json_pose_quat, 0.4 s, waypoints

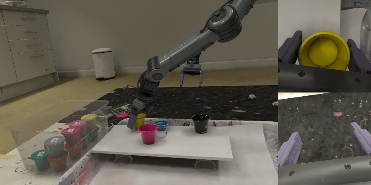R 381 -23 187, 8 56 -82, 100 -1 9, 94. L 597 350 108, 42 -6 -90, -16 -99 0, 82. Base. Camera 254 1264 480, 31 -92 -24, -95 -30 -10
{"right": {"position": [0.381, -0.023, 0.187], "rotation": [0.178, -0.671, -0.679, -0.238], "gripper": 0.094}, "left": {"position": [0.597, 0.350, 0.108], "rotation": [0.016, 0.973, -0.078, 0.218], "gripper": 0.082}, "base": [0.000, 0.000, 0.000]}

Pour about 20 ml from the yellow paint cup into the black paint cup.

{"right": {"position": [0.381, -0.024, 0.187]}, "left": {"rotation": [0.015, 0.973, -0.078, 0.218], "gripper": 0.075}}
